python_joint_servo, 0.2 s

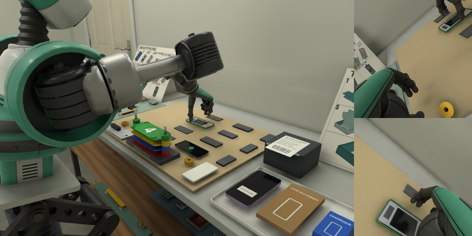R joints 111 13 -114 80 65 -59 80, 626 19 51, 0 -1 -100, 100 0 0, 77, tips 15 1 124, 24 93 125, 6 93 125, -10 40 66, -21 39 60. L joints 75 92 -73 142 52 -61 59, 420 263 75, 1 -1 -100, -100 2 -1, 36, tips 15 -21 124, 24 -72 125, 7 -72 125, -10 -40 66, -21 -39 60. Torso joints 192. Base. Camera -77 -699 437, 59 72 -37, 77 -64 -3
right.servo_j([1.939, 0.226, -1.984, 1.398, 1.138, -1.028, 1.392])
right.gripper.move(0.077)
right.move_thumb(0.015, 0.001, 0.124)
right.move_index(0.024, 0.093, 0.125)
right.move_middle(0.006, 0.093, 0.125)
right.move_ring(-0.010, 0.040, 0.066)
right.move_little(-0.021, 0.039, 0.060)
left.servo_j([1.317, 1.610, -1.276, 2.483, 0.908, -1.067, 1.036])
left.gripper.move(0.036)
left.move_thumb(0.015, -0.021, 0.124)
left.move_index(0.024, -0.072, 0.125)
left.move_middle(0.007, -0.072, 0.125)
left.move_ring(-0.010, -0.040, 0.066)
left.move_little(-0.021, -0.039, 0.060)
torso.move(0.192)
base.move(0.000, 0.000, 0.000)

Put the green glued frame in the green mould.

right.servo_j([1.936, 0.225, -1.985, 1.396, 1.135, -1.026, 1.392])
right.gripper.move(0.074)
right.move_thumb(0.015, 0.003, 0.124)
right.move_index(0.024, 0.090, 0.125)
right.move_middle(0.006, 0.090, 0.125)
left.servo_j([1.318, 1.607, -1.275, 2.482, 0.910, -1.071, 1.037])
left.move_middle(0.006, -0.072, 0.125)
left.move_little(-0.020, -0.038, 0.059)
